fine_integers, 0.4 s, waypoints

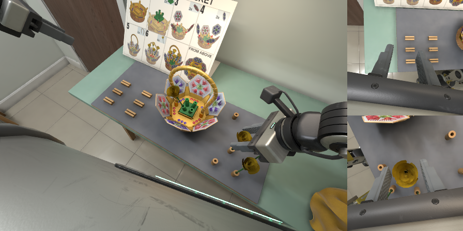R 305 -100 119, 18 38 -91, 91 -41 0, 51. L 370 415 257, 52 -24 -82, -42 -91 0, 40. Base. Head 19 60. Camera 103 22 504, 47 16 -87, 32 -95 0
30517,-10027,11856,-24009,-15527,-5329,5069,37040,41514,25740,28075,-6236,8844,4027,0,0,0,3291,10510

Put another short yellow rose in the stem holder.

30463,-10036,11875,-24009,-15530,-5329,2831,37012,41501,25731,28074,-6235,8844,4027,5,-6,-1,3300,10492
